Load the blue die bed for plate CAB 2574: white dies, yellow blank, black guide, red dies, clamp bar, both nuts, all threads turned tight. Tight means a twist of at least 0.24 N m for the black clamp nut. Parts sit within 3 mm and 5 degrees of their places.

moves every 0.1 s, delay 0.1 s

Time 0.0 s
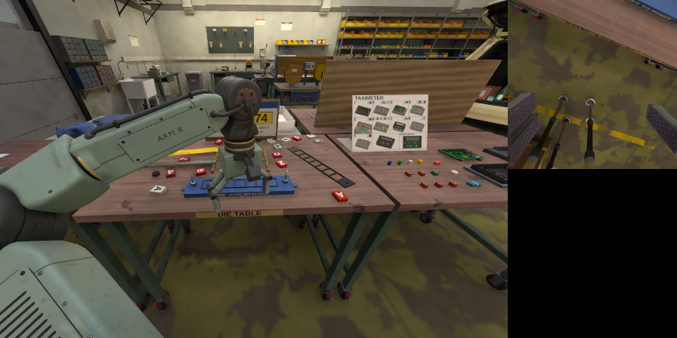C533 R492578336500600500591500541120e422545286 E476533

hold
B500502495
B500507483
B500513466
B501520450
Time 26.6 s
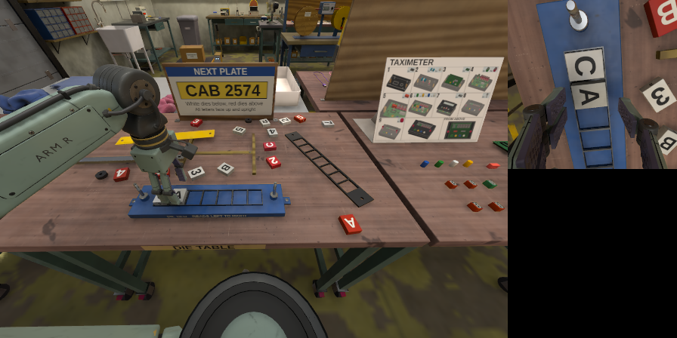C545 R449590325500600500517500598064e416547243 E500545

R523500526500549500500e496514543
R528501531500551500500e503502545
R531500534500551500500e508494545
R531500534500550500500e509499547
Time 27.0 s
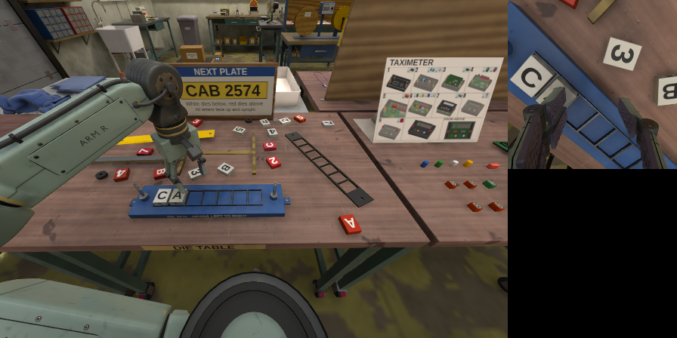C545 R458590334500600500575500566064e414552258 E500545

R531500535500550500500e510507551
R528501531500549500500e512502541
R525500527500549499500e513497532
R519499520501547499500e510502526
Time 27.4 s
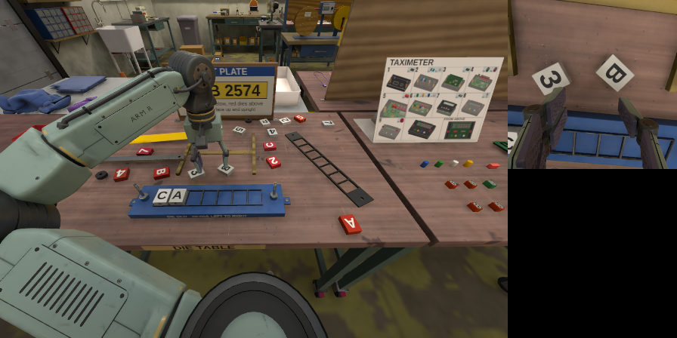C545 R470590348500600499600500503064e419552278 E500545

R513500515501542500500e506508521
R507504508501529500500e503505510
R504506503500517500500e501501503
R501505501500507500500e500498499
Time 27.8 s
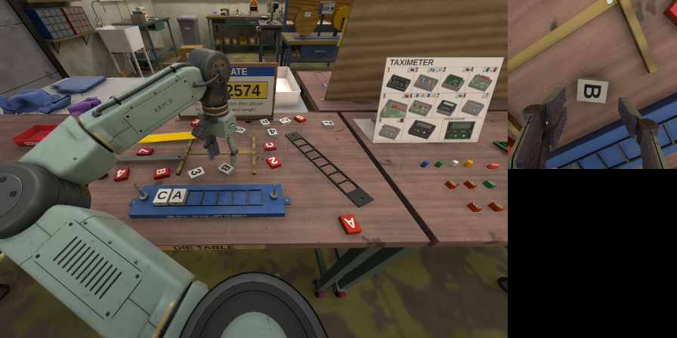C545 R476591355500600499585500448064e422553286 E500545

hold
hold
hold
R499506499
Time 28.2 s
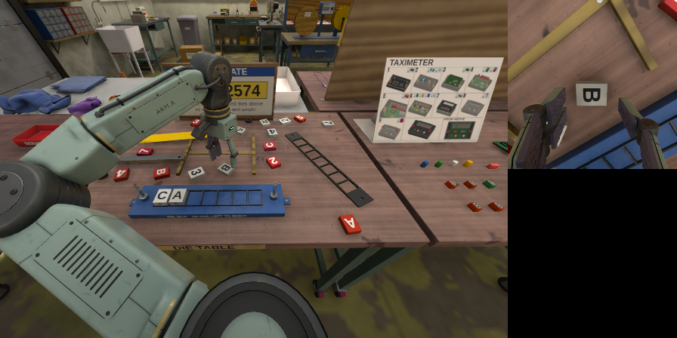C545 R476592355500600499582500443064e422553286 E500545

R499512499
R499516499
R499514500
R499512500
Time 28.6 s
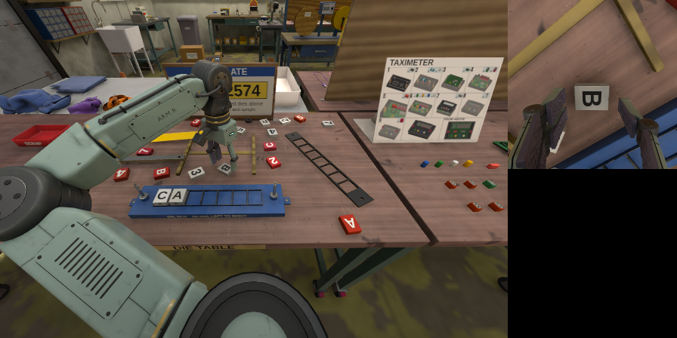C545 R476597355500600499582500443064e421555286 E500545

R500509500500500500471
R500506500
hold
hold
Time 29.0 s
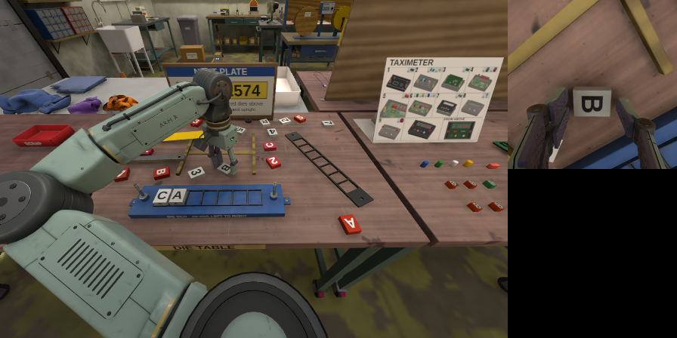C545 R476600355500600499582500443055e420557286 E500545

R500500500
hold
hold
hold
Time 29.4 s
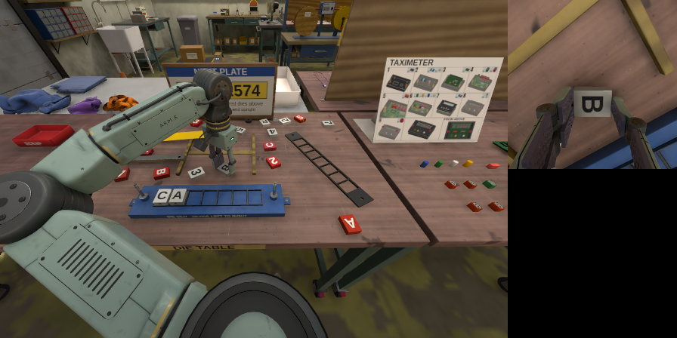C545 R476600355500600499582500443046e420557286 E500545

hold
R500493500
R500485500500499500500e502490498
R500474499500495500500e504483497
R499468497500488500500e505480496
R496475493500475500500e502480489
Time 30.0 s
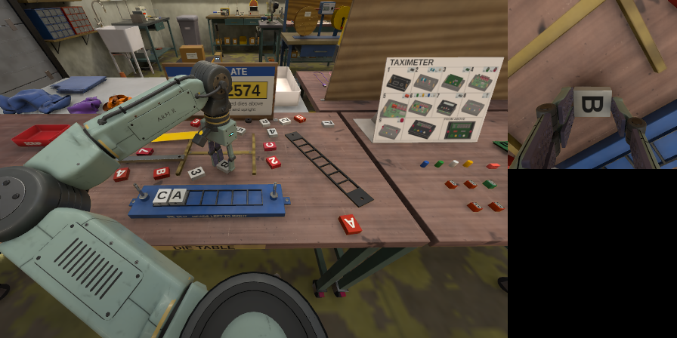C545 R476595355500600499584500445046e421554286 E500545

R493488488500463500500e499482481
R489497481500454500500e496482471
R487499475500451500500e494483464
R483499469500449500500e494483457
